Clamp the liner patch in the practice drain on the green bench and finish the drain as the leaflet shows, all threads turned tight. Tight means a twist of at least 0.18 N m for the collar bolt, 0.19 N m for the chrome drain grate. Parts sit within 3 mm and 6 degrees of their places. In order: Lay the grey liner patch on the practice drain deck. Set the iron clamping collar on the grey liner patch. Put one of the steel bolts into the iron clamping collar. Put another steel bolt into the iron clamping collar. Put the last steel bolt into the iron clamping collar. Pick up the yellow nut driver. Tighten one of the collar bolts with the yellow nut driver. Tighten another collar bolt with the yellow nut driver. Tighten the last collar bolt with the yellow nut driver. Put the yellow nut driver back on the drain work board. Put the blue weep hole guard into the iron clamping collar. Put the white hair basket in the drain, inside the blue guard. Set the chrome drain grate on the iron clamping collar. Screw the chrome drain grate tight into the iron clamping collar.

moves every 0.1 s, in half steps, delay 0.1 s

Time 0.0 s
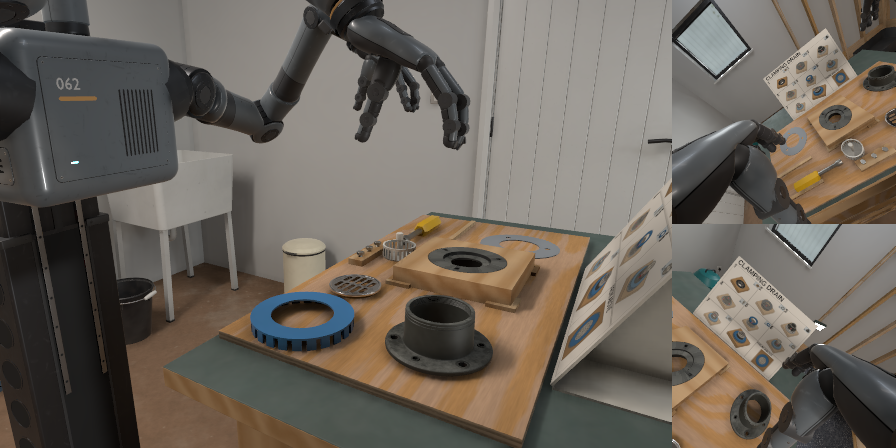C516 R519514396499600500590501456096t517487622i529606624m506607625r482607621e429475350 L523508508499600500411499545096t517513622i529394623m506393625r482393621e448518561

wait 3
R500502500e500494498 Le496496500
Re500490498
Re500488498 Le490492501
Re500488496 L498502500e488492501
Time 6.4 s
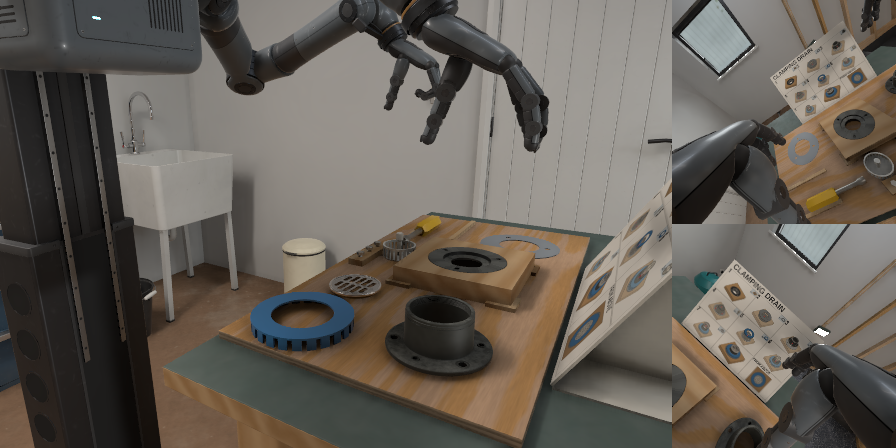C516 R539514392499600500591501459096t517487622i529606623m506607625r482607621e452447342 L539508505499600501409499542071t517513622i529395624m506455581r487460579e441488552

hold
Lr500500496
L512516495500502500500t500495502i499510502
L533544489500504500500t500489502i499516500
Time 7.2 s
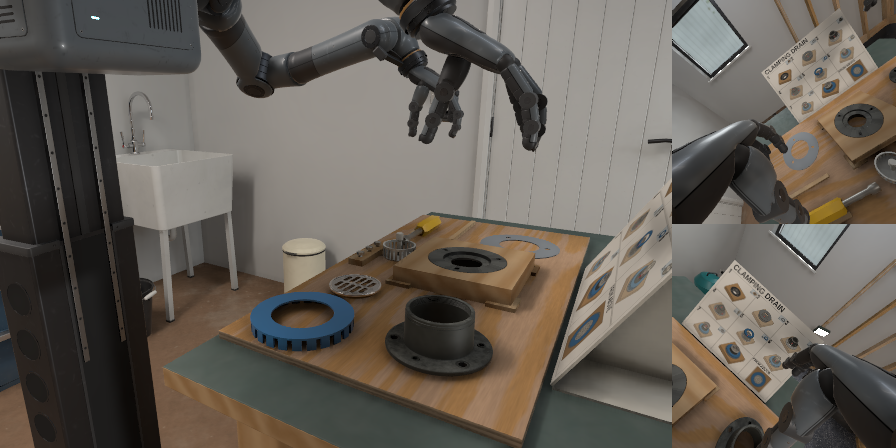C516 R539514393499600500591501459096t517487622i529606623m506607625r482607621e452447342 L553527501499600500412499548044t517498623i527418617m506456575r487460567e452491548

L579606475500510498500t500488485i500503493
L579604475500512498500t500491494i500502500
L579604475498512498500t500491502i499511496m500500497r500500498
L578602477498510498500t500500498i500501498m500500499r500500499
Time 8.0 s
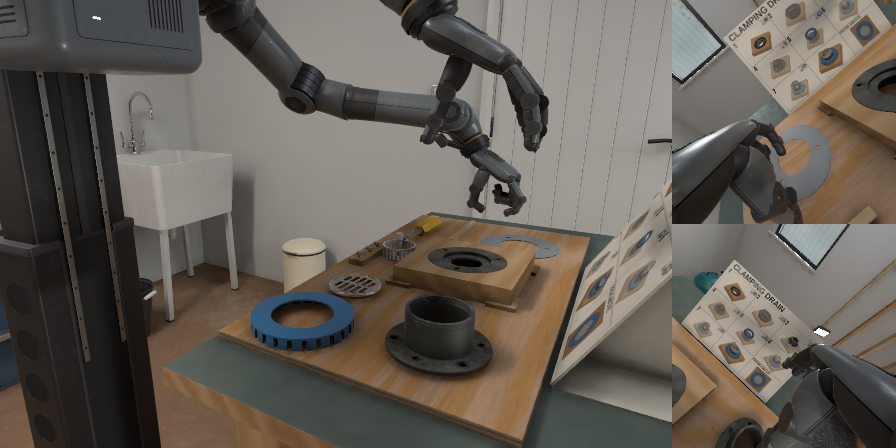C516 R539514392499600500591501459096t517487622i529606623m506607625r482607621e452447342 L582566494499600500419499559028t517484609i527423609m506456575r487460566e480498525

L500504498500502498500i500499500
hold
hold
hold
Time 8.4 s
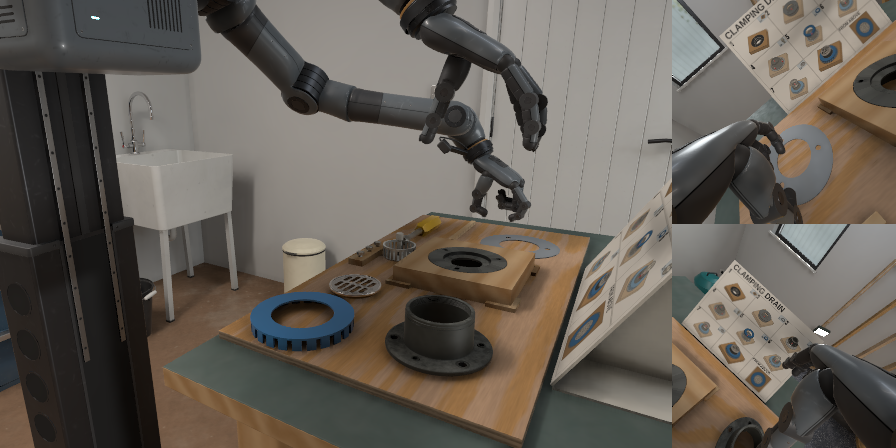C516 R539513393499600500591501459096t517487622i529606623m506607625r482607621e452447342 L582567493500600500420500560029t517485608i527422609m506456575r487460566e480498524

hold
hold
hold
hold
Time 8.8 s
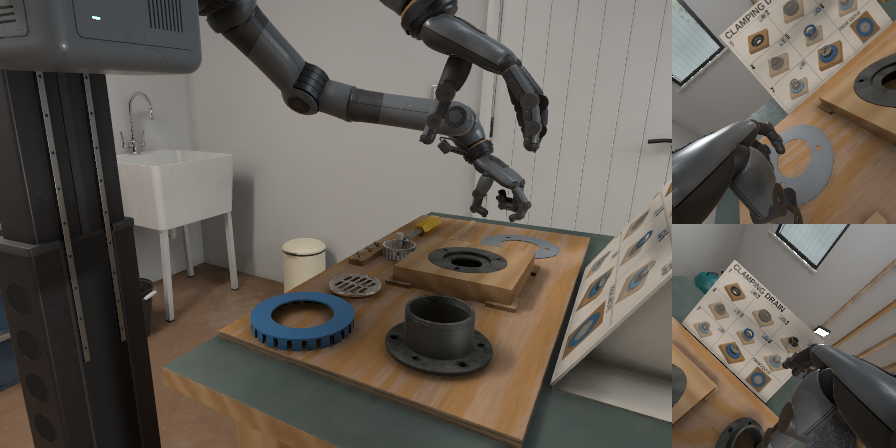C516 R539514392499600500591501459096t517487622i529606623m506607625r482607621e452447342 L582567493500600500420500560029t517485608i527422609m506456575r487460566e480498524

L499524506
L499546510
L497554508
L499546506
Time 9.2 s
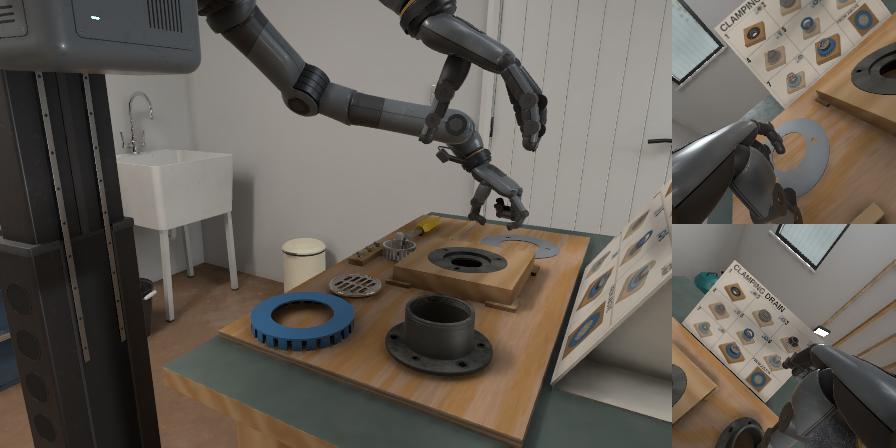C516 R539514393499600500591501459096t517487622i529606623m506607625r482607621e452447342 L582575495500600500420500560029t517485608i527422609m506456575r487460566e481500522

L498536504
L498524502
L498512500
R500500500
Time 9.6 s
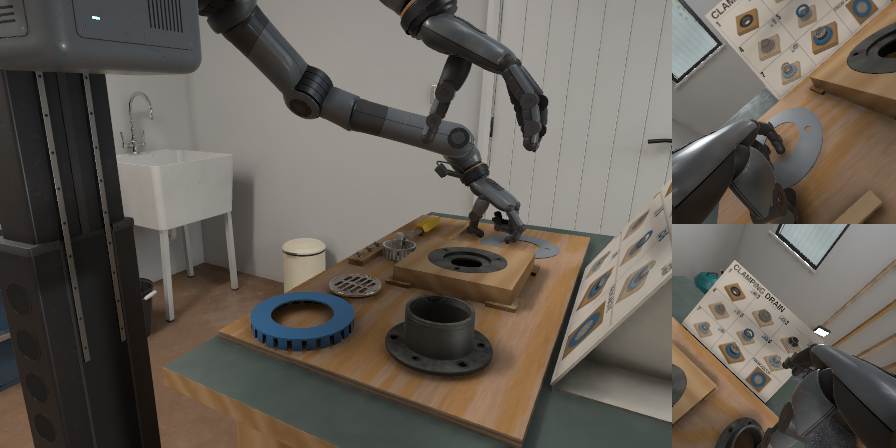C516 R539513392499600500591501459096t517487622i529606623m506607625r482607621e452447342 L582580496500600500420500560029t517485608i527422609m506456575r487460566e482500519

hold
hold
L500502500t500495500i499505500
L500500500
hold
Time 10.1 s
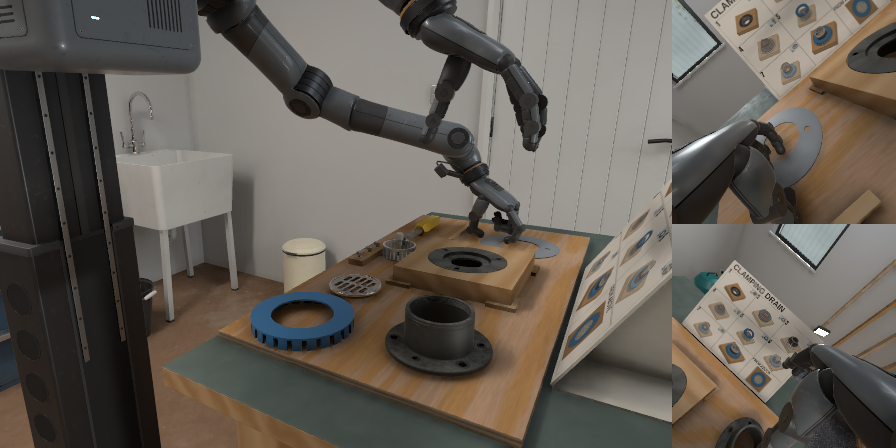C516 R539514393499600500591501459096t517487622i529606623m506607625r482607621e452447342 L581580496500600501420500560026t517483608i527424609m506456575r487460566e482500519

Lt500497500i499505500
Li499505500
Lt500498500
Lt500497500i500505500
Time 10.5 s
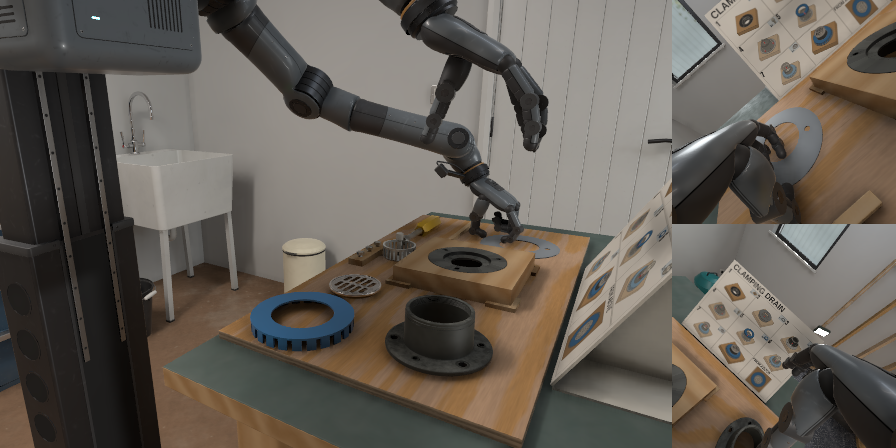C516 R539514393499600500591501459096t517487622i529606623m506607625r482607621e452447342 L582580496500600500420500560019t517479608i526431609m506456575r487460566e482500519

Lt500497500i500502500
Lt500500499
L500502500t501497499i500504498m500500497r500500498
Lr500500497
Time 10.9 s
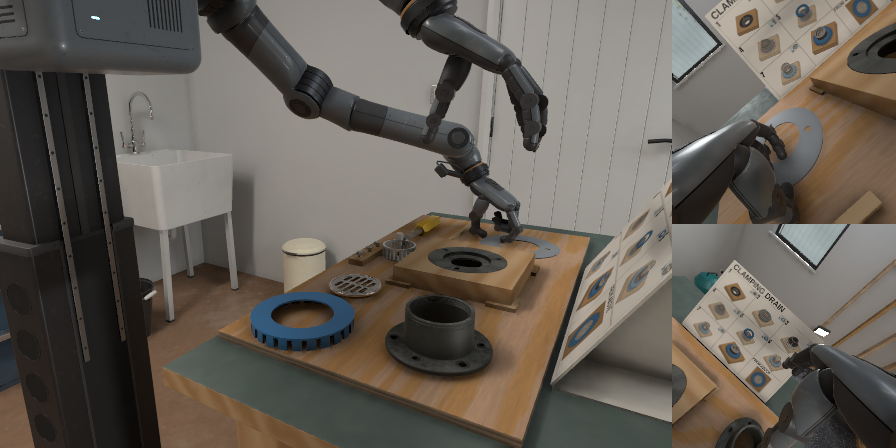C516 R539514392499600500591501459096t517487622i529606623m506607625r482607621e452447342 L582580496500600500420500560018t517479608i526431609m506456574r487460566e482500519

Lt501495499i500505498m500500497
Lm500500497r500500497
Lm500500497r500500497
Lm500500497
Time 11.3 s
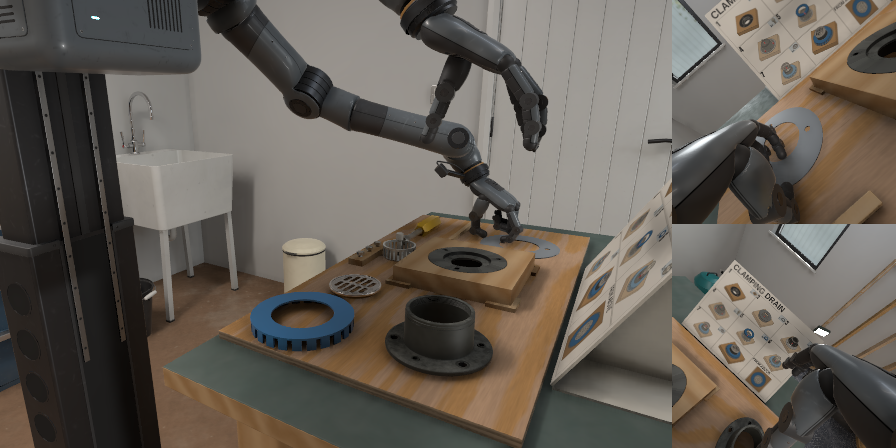C516 R539514393499600500591501459096t517487622i529606623m506607625r482607621e452447342 L582580496500600501420500560018t517478608i526431609m506456570r487460562e482500519

Lm500500497r500500497
hold
Lm500500497r500499497
hold
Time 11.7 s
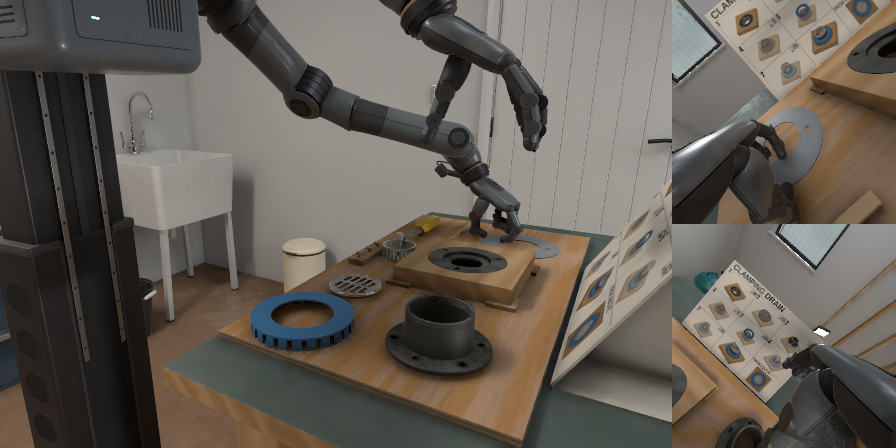C516 R539514393499600500591501459096t517487622i529606623m506607625r482607621e452447342 L582580496500600501420500560018t517478608i526431609m506456566r487459559e482500519

L500500500
L500486500m500499498r500499499
L498464500
L491428493500496500500
L476406480500492500500
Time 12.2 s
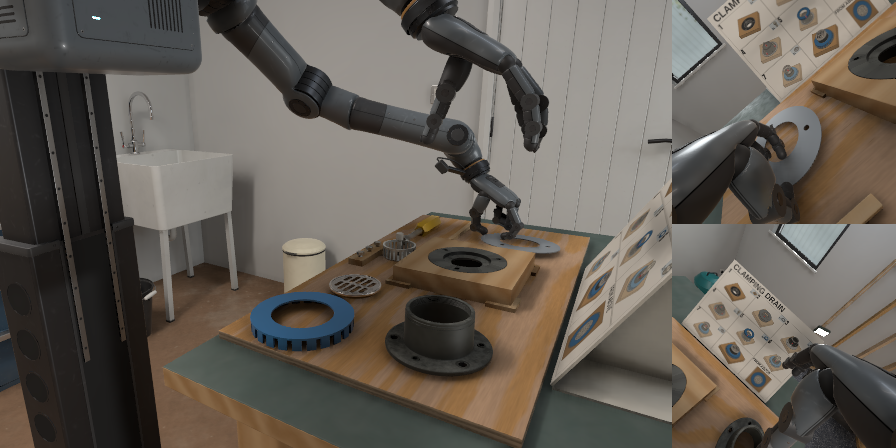C516 R539514392499600500591501459096t517487622i529606623m506607625r482607621e452447342 L581575495500600501420499560018t517478608i526431609m506455564r487458557e479500524

L452414455500486500500
L430440431500480500500e438528520
L418468414500476500500
L414490406500474500500
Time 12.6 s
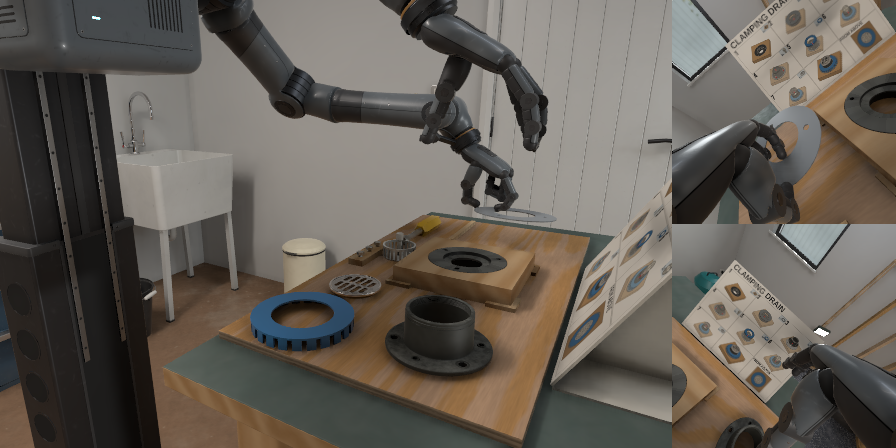C516 R539514393499600500591501459096t517487622i529606623m506607625r482607621e452447342 L570559484500600501413500550018t517478608i526431609m506455564r487458557e467504529

L411502401500472500500
L410504403500472500500
L410508403500474500500
L418516410500476500500
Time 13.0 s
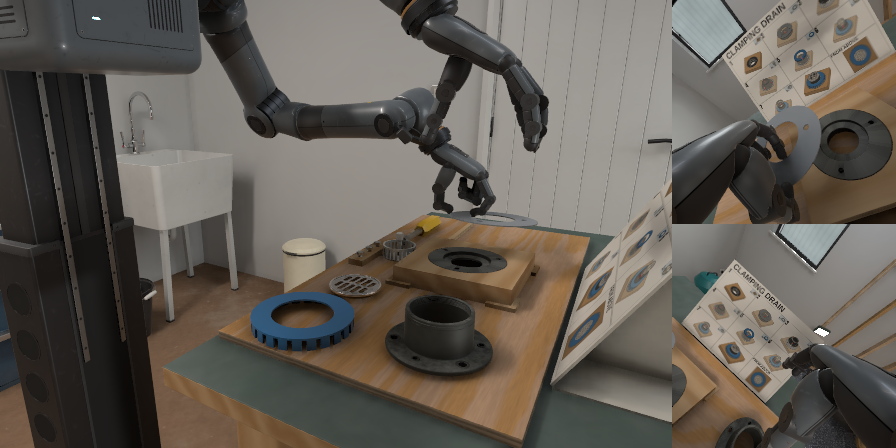C516 R539514392499600500591501459096t517487622i529606623m506607625r482607621e452447342 L554559466500600501406500534018t517478608i526431609m506455564r487458557e457512523

L438532432500482500500
L462540456500488500500
L482530480
hold
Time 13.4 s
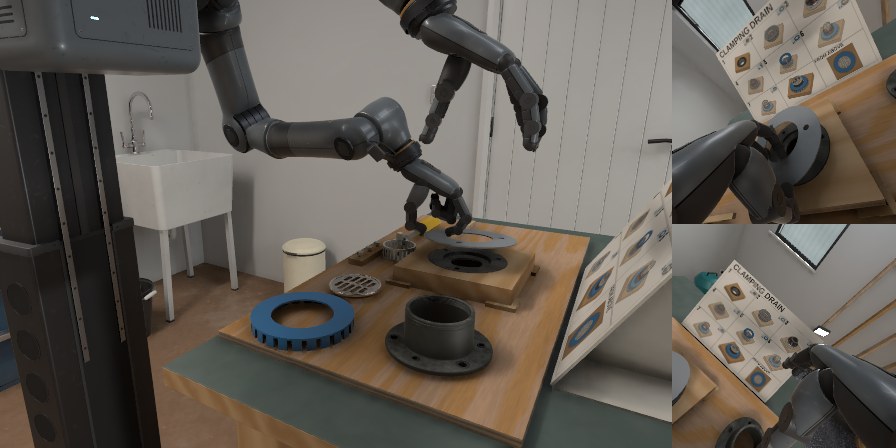C516 R539514392499600500591501459096t517487622i529606623m506607625r482607621e452447342 L539565450500600501402500520018t517478608i526431609m506455564r487458557e447519512

hold
hold
L500500500
hold
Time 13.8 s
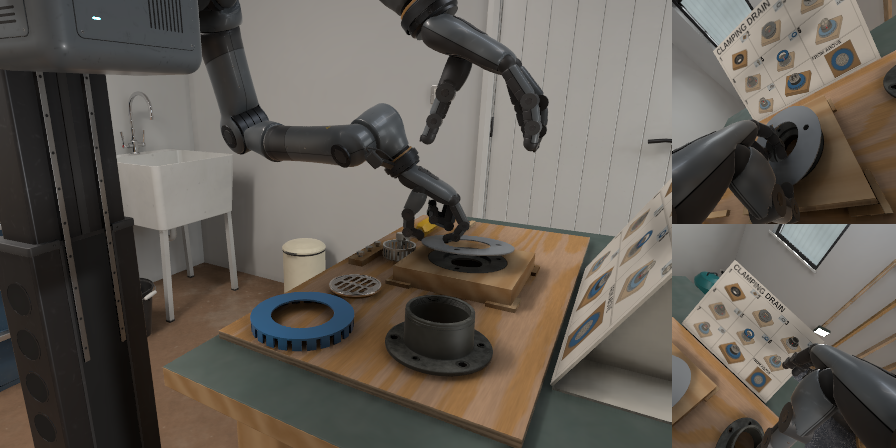C516 R539514393499600500591501459096t517487622i529606623m506607625r482607621e452447342 L539566450500600501402500521018t517478608i526431609m506455564r487458557e447519512

hold
hold
L498514496508502497500
L497528492517502492500
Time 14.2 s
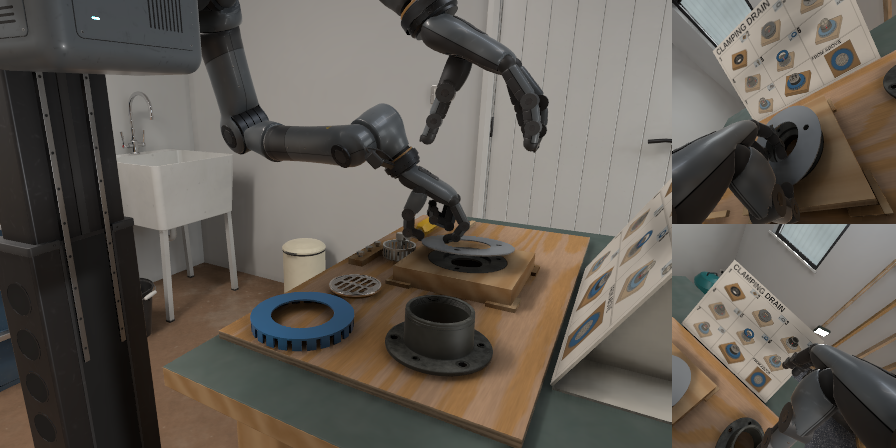C516 R539514393499600500591501459096t517487622i529606623m506607625r482607621e452447342 L539567450501600503402500521018t517478608i526431609m506455564r487458557e448519511

L497530492513502493500
L498522496
L500512500
hold
